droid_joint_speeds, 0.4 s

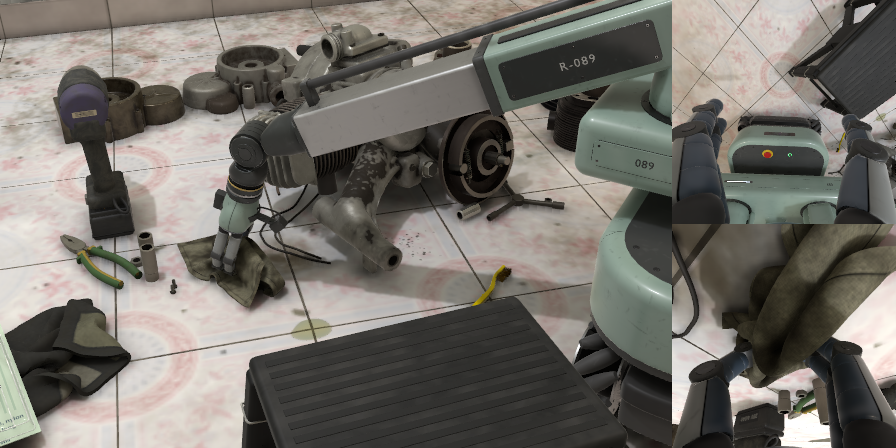R joints 76 67 270 0 -52 -90, 221 -847 22, 6 -25 -97, 97 24 0, 25, tips 0 -28 145, 12 15 147, -12 13 147. L joints -20 115 144 0 -115 110, 529 -7 525, 0 0 -100, 0 -100 0, 126, tips 0 75 145, 12 -74 147, -12 -74 147. Torso joints 20. Camera 1155 -12 895, -70 -46 -54, -53 85 -3

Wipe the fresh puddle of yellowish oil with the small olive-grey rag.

[0.00, 0.00, -0.001, 0.00, 0.00, 0.00, 1.00, 0.000, 0.063, -0.026, 0.000, -0.046, -0.022, 0.000, -0.048, -0.021, 0.00, 0.00, 0.000, 0.00, 0.00, 0.00, 0.00, 0.000, 0.000, 0.000, 0.000, 0.000, 0.000, 0.000, 0.000, 0.000, 0.000]
